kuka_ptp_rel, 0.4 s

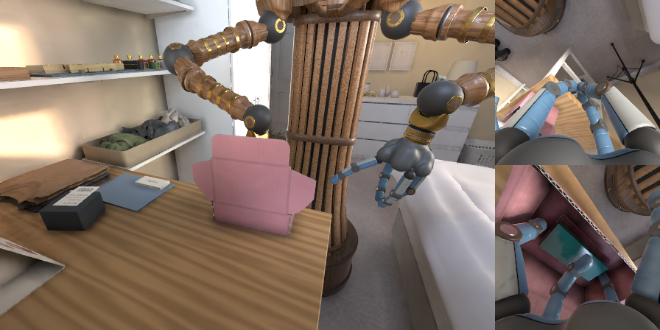R joints 38 76 -115 105 69 -70 -20, 590 -118 796, 0 0 -100, -7 100 0, 152, tips 0 -87 179, 140 0 161, 0 85 179, 20 0 143. L joints 65 81 -114 121 74 -64 -22, 541 240 869, 3 -20 -98, -15 97 -20, 131, tips 0 10 179, 13 0 181, 0 -140 160, -13 0 181. Torso joints 379. Base. Camera 1193 98 1235, -84 -35 -42, -38 92 -1

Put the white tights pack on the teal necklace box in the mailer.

R: PTP_REL {A1 0.65, A2 1.88, A3 1.28, A4 2.37, A5 1.57, A6 -1.24, A7 0.65}
R: GRIP(150.2)
L: GRIP(130.3)
